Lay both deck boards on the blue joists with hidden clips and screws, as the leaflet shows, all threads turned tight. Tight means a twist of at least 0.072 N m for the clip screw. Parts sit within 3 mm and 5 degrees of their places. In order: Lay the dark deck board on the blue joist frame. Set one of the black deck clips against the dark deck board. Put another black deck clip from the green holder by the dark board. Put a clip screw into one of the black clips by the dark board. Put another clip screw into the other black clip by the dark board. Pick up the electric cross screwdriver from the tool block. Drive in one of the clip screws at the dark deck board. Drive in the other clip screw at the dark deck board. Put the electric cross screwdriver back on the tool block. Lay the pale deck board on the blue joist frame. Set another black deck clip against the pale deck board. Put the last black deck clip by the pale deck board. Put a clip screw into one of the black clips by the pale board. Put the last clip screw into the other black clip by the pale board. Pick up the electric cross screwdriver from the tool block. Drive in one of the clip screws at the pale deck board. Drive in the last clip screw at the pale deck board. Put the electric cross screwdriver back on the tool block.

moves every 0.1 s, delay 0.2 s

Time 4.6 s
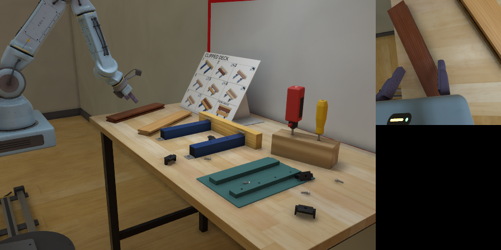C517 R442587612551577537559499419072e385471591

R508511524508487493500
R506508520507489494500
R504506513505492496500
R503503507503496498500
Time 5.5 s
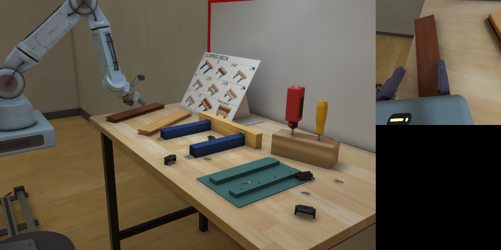C517 R448593628548561563579500439072e399484595

R502513498
R502515499
R501515499500501500500
R499514500
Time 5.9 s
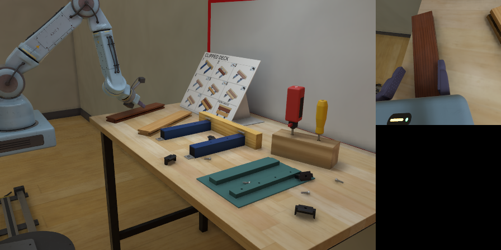C517 R448597627548561563579500439072e402487595

R497509501
R497504503
R497501502
hold
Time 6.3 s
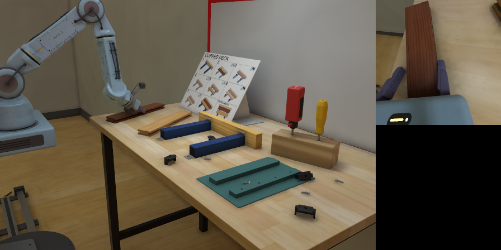C517 R448602627549561562579500438072e405491597

hold
R500500500500500501460
R500500500500500501460
R500500501500500500460
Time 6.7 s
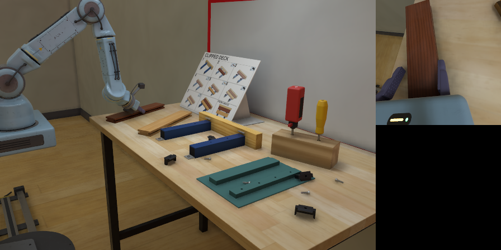C517 R447603628549561562579500438072e405492598

R500500501500500500460
R500500500500500500490
R500500500500500500490
R500500500500500500490
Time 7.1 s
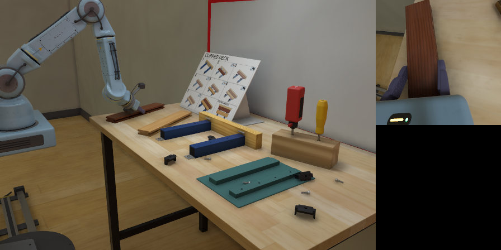C517 R447603628548562562579500438060e405491598

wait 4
R500495500
R500490500
R500480500
R500473500
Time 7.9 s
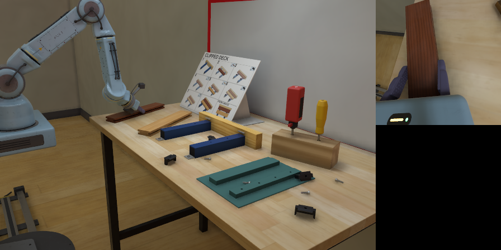C517 R447602628548562562579500438059e404491598

R500468500
R500470500
R500477500
R500486500
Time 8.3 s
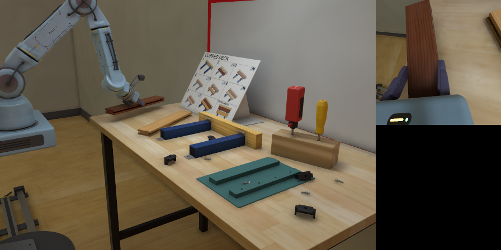C517 R447592628548562562579500438059e398482595

R500493500
hold
hold
hold
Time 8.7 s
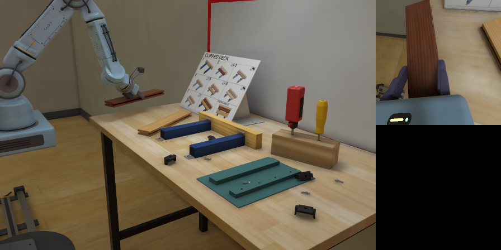C517 R447585628548562562579500438059e393477593

R502495496501502500500
R505489492501505500500
R510480486500510500500
R514474480500514500500
R518470474501517500500
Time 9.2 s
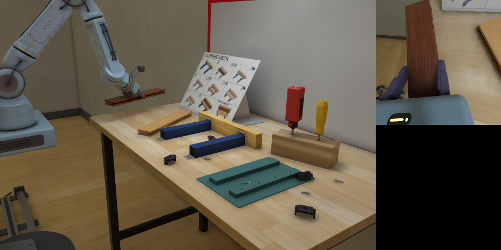C517 R448584627550561561577500437059e392476592

R521470471501518500500
R524472469500519500500
R524475469500518500500e487490491
R525478468500519500500e491494493
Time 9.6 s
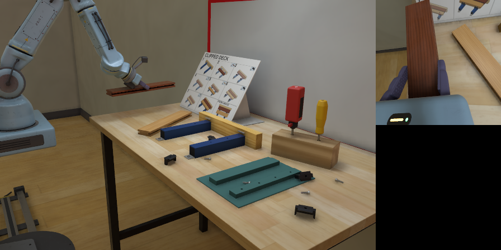C517 R456571615564561546558501419059e383469587

R526481467500519500500
R526485468500518500500
R527487466501518499500
R528491465501519499500
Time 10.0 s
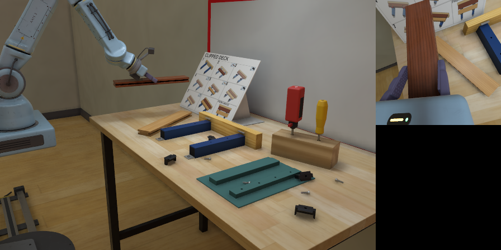C517 R467562601574562526533500406059e379466585

R528495466500519500500
R528498467500519500500
R528501467500518500500
R528505467500518500500
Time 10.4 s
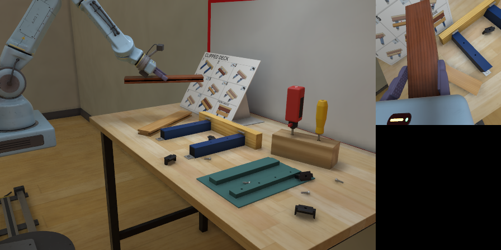C517 R479558586579562504505501400059e382468589

R527509468500518499500
R527512469499518499500
R527515470500519500500
R526518472500519500500
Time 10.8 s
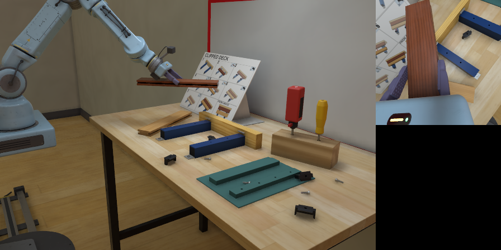C517 R491560571577562482477501403059e390477597

R525521472500518499500
R524524474499518499500
R522527474499518500500e530555516
R522530477500518500500e529560512
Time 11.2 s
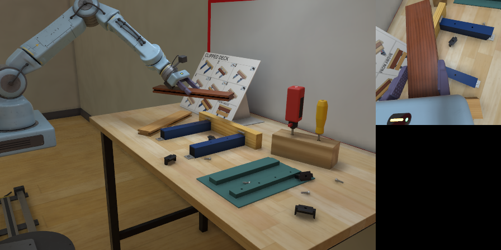C517 R503567558568562461450501414059e403494605

R521532479500518500500e528562505
R519532481500517500500e525559498
R515530484499515499500e521551493
R510522489499511499500e515538492
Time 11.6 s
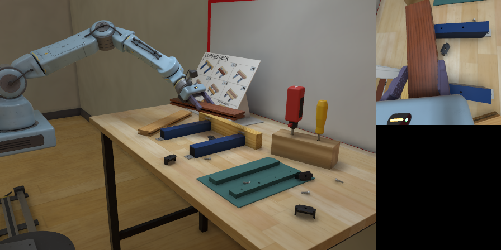C517 R511578549556562445430500429059e415519610

R506514494500506500500
R502506497500503500500
R500501498500501499500
hold
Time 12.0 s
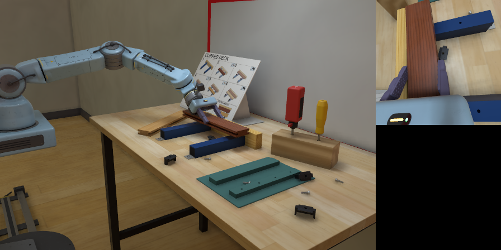C517 R517590543543561434416500445059e422536607

R500499501
hold
hold
R499501498
R499504495
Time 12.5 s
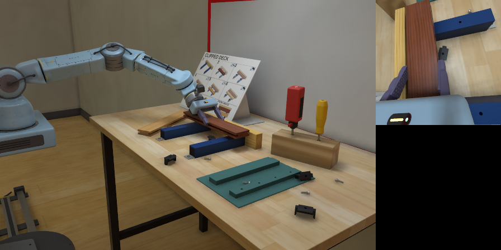C517 R517590542543561434416500446059e423537607

R499506493
R499506493500501500500
R499506496
R500505499
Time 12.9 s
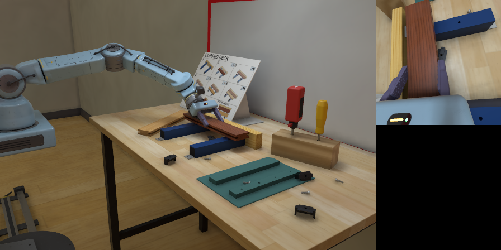C517 R517592540543561433416500446059e423538606

hold
hold
R500501500
R500501500500500500510
R500500500500500500505
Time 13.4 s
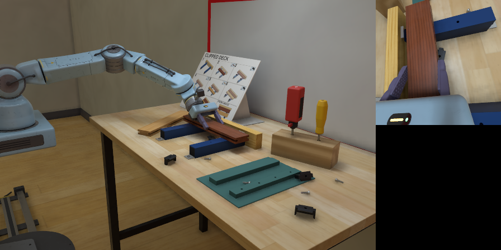C517 R517594539542561433415500447059e424539605

hold
hold
hold
R500500500501500498500
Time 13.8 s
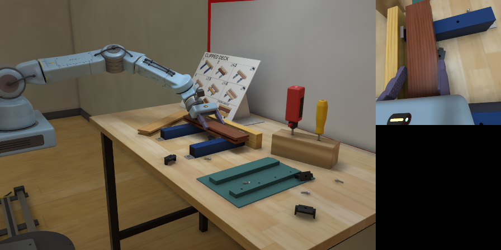C517 R517594539542561433415500447064e424539605

R500500500503500496500
R500501500505500493500
R500501500506500490500
R499500500507500488500
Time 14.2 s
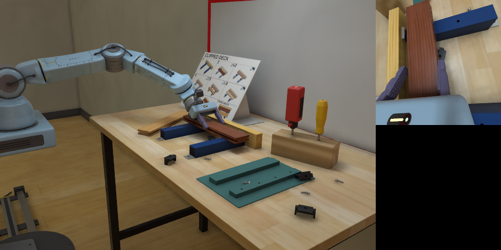C517 R517594539545561435416505447065e423538605

R499500500508500488500
R500500500507500489500
R501500501506500491500
R504500503
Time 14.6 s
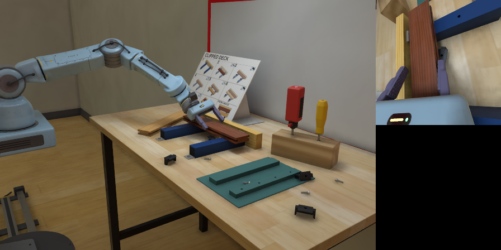C517 R517594539555559441418526448065e422533606

R507501504501500499500
R509501506
R509501506
R508501505
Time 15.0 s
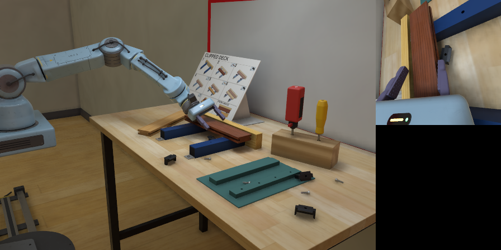C517 R519594540559558443420532450065e422532605

R507500504
hold
R504500502500499499500
hold
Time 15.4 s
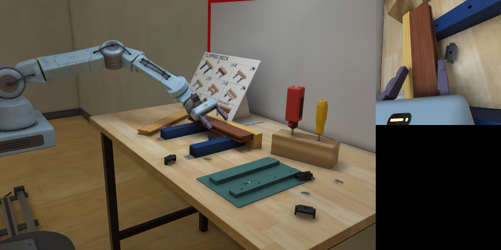C517 R521594542558558443419532450065e423535605

hold
R500498500
R497495498499499500500
R494488496497499504500
R492483494495500508500
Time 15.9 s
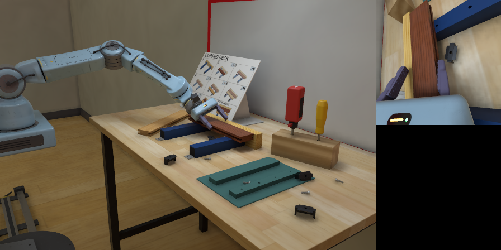C517 R521594542559558443420532450065e423534605

R492477494494500510500e497490502
R492475495492500512500e497490501
R492475496492500512500e498491500
R493478495493500511500
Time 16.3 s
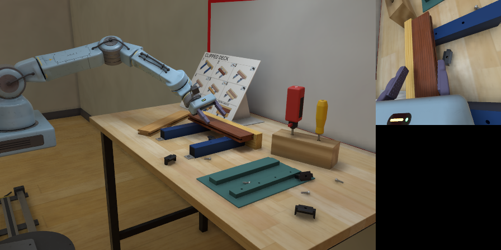C517 R518587540553560440417521448065e421530606

R495485497495500507500
R497491498497501504500
hold
R500499500500500501500
